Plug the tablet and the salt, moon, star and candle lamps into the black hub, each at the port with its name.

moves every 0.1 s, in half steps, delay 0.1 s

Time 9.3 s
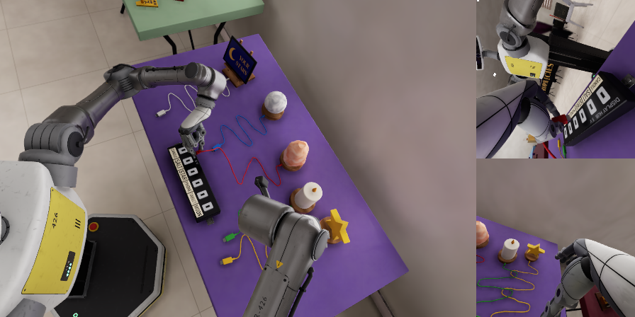C564 R549672286500600500600500501103t509490633i525612635m507613635r489613631e492634205 L486723364530573438582514555003t516462634i517435636m507452568r489454561e417715424

L461540505490518473500t504470487e450510503
L468546498496510486500t504470487e464520494
L479540496t504470487
L489528497500502500500t504470487
L496514498t504470487
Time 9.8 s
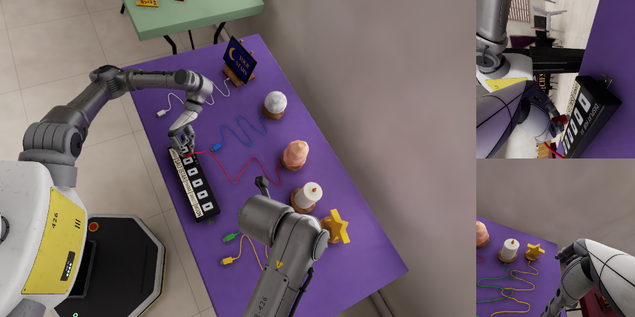C564 R549672286500600500600500501103t509490633i525612635m507613635r489613631e492634205 L478733365534563430589502545003t516462634i517435636m507452568r489454561e404718424

L499506498t504470487
Lt504470487
Lt504470487
Lt504470487
Lt504470487
Lt505470487
L497500499496502498500t505470487e500498500
L497502502488504496500t505470487e497496502
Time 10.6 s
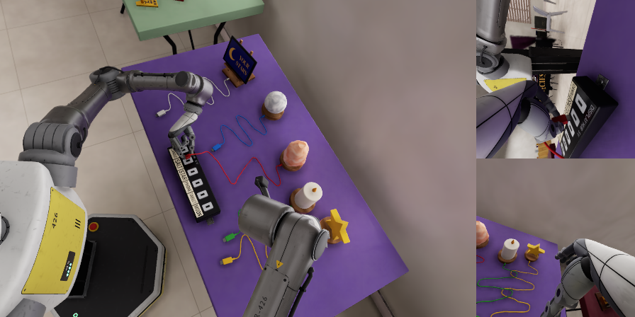C564 R549672286500600500600500501103t509490633i525612635m507613635r489613631e492634205 L478734365533563430589503545003t516462634i517435636m507452568r489454561e404719423

L498504504482506494500t505470487e495496503
L499506503481506493500t505470487
L500506500484504493500t505470487
L497504499490504495500t505470487
L497502499496502498500
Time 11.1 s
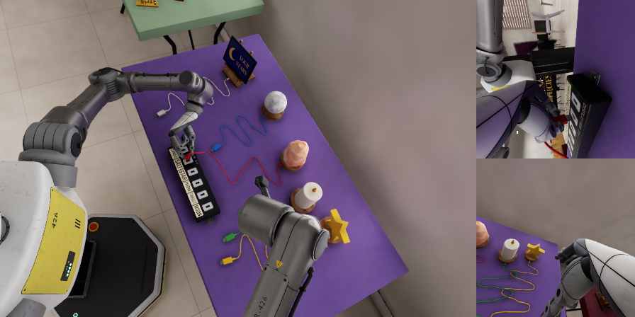C564 R549672286500600500600500501103t509490633i525612635m507613635r489613631e492634205 L478735365533552421591504541003t516462634i517435636m507452568r489454561e402720423

hold
L499498498500500500500
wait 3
L498500497
L498504497497502499500
L498508497
